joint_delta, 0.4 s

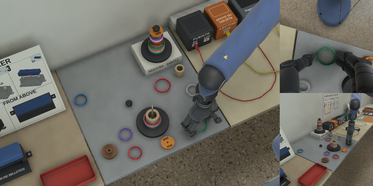R joints 115 29 -116 137 -66 5 104, 511 -90 22, 1 1 -100, 0 100 1, 60, tips 0 -42 176, 15 40 178, -15 41 178. Torso joints 600. Base. Camera 46 493 1584, 40 -27 -88, -61 -79 -3

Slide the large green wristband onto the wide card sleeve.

R504506505502501507503485t500503500i500499500m500497500 B500500500
